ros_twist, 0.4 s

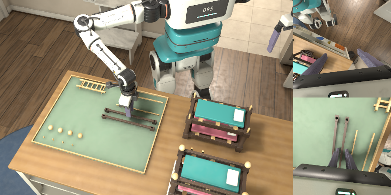R 327 -435 55, 0 0 -100, -82 57 0, 24. L 380 280 333, 0 0 -100, 0 100 0, 128. Base. Camera 1118 -606 1235, -57 19 -80, 31 95 0

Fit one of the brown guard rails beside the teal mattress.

right_twist: {linear: {x: -0.001, y: 0.000, z: -0.045}, angular: {x: 0.00, y: 0.00, z: 0.00}}
right_gripper: {position: 0.024}
left_twist: {linear: {x: 0.000, y: 0.000, z: 0.000}, angular: {x: 0.00, y: 0.00, z: 0.00}}
left_gripper: {position: 0.128}
cmd_vel: {linear: {x: 0.000, y: 0.000}, angular: {z: 0.000}}
